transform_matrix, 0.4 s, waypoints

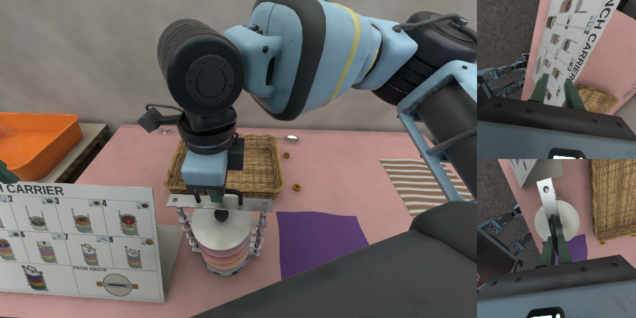R 352 -48 1094, 0 0 -100, 93 -38 0, 8. L 440 279 1131, 0 0 -100, 97 -25 0, 32. Base. Head -18 46. Camera 162 -25 1370, 66 -22 -72, -31 -95 0
right matrix: 0.376 0.926 -0.001 0.352 0.926 -0.376 -0.001 -0.048 -0.002 -0.001 -1.000 1.094; gripper: 0.008
left matrix: 0.245 0.969 -0.003 0.440 0.969 -0.245 -0.001 0.279 -0.002 -0.003 -1.000 1.131; gripper: 0.032
base: 0.000 0.000 0.000
head: -0.316 0.800

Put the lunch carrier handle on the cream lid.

right matrix: 0.376 0.927 -0.001 0.353 0.927 -0.376 0.000 -0.048 -0.001 0.000 -1.000 1.091; gripper: 0.000
left matrix: 0.245 0.970 -0.003 0.440 0.970 -0.245 -0.001 0.279 -0.002 -0.002 -1.000 1.131
